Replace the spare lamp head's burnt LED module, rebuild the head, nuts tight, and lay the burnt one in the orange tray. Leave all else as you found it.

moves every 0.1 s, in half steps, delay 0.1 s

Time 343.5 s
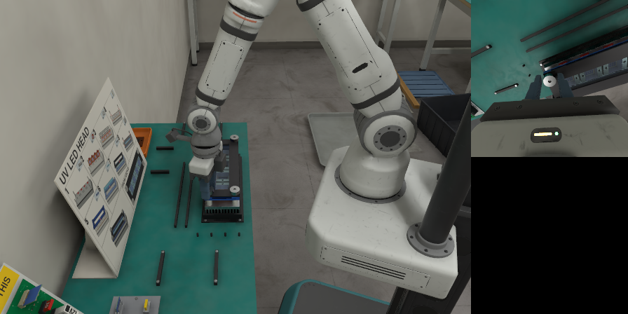C537 R482676446500600500529500596032e524536443

R500498500500538500500
R500500500500574500500
R500500500500604500500
R502500499500620500500
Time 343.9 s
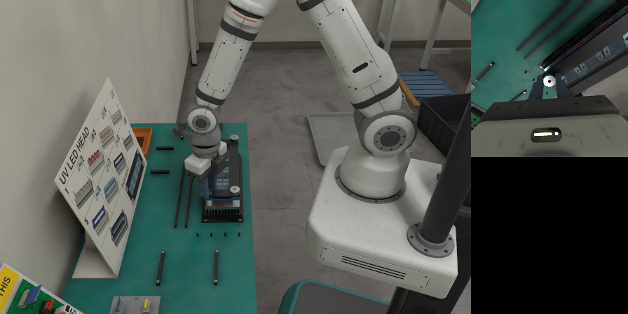C537 R482676446500600500563500578023e524536443

R502500499500624500500
R500500500500624500500
R500500500500622500500
R500500500500622500500
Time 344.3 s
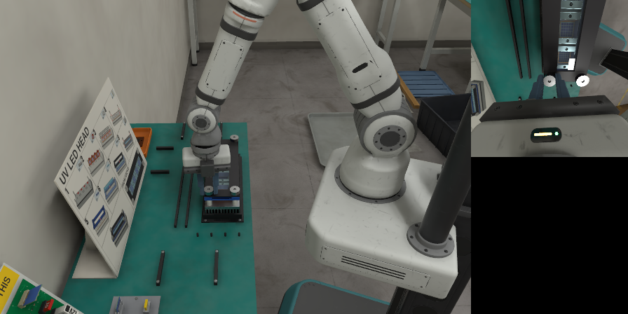C537 R482676446500600500600500499023e524536443

R499500498500622500500
R499500498500624500500
R499500498500624500500
R499500498500622500500
